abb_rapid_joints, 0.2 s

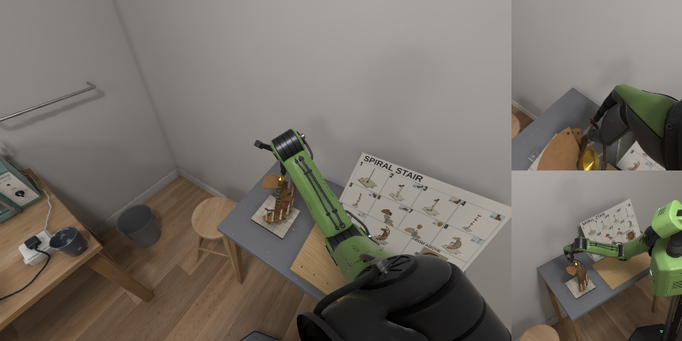R joints 20 29 109 -105 55, 521 -380 229, 7 3 -100, 52 -85 1, 8, tips 15 31 124, 16 63 125, 6 44 73, -10 40 66. Torso joints 796. Base. Head -29 46. Camera 121 -39 753, 61 -33 -72, -48 -88 0
MoveAbsJ [20.3,29.4,109.3,-105.2,55.4], vmax, fine, tool0;
g_MoveTo 7.9;
Set_thumb [15.0,30.6,124.2];
Set_index [15.5,62.9,125.2];
Set_middle [6.2,44.1,73.4];
Set_ring [-10.3,40.3,66.0];
Set_torso [796.0];
Set_base [0.0,0.0,0.0];
Set_head [-28.6,45.9];

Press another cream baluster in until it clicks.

MoveAbsJ [20.5,29.4,109.3,-105.4,55.3], vmax, fine, tool0;
g_MoveTo 8.1;
Set_thumb [15.1,31.2,124.1];
Set_index [15.2,62.2,125.3];
Set_middle [6.0,43.2,74.0];
Set_ring [-10.3,40.2,66.2];
